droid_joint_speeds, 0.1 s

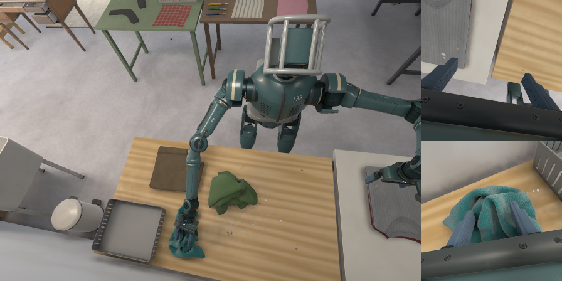R joints 73 29 -111 32 -128 14 -117, 748 -409 864, 80 -17 -58, -21 -98 0, 60. L joints 114 73 -94 98 100 -108 26, 415 412 1143, 0 0 -100, 0 -100 0, 110. Torso joints 437. Base. Camera 715 -135 2035, -41 -17 -90, -15 98 -11

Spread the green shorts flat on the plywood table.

[0.09, 0.11, -0.01, 0.23, -0.02, 0.13, 0.01, 0.45, 0.00, 0.00, 0.00, 0.00, 0.00, 0.00, 0.00, 0.00, 0.001, 0.000, 0.000, 0.00]
